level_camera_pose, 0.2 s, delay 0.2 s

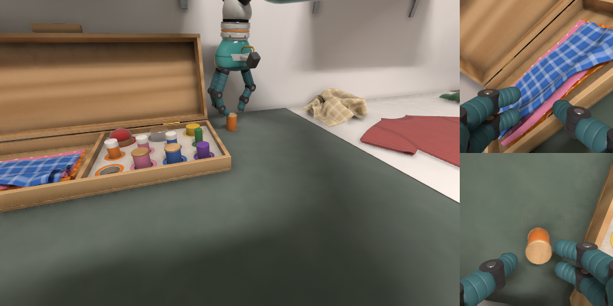R 7 148 488, -3 100 6, -84 1 -54, 34, tips 0 -26 146, 12 25 146, -12 25 147. L -378 127 163, -27 47 84, 77 63 -10, 29, tips 0 24 145, 12 -23 147, -12 -23 147. Base. Head -24 30. Camera 210, 0 50 87, 100 0 0
R502537372497600506416501446034t500500500i500500500m500500500 L405532291473547584577563490029t500500500i500500500m500500500 B500500500 E500500

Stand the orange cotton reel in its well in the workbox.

R502541372i500500501 L405532291473547584577563490030i500499500
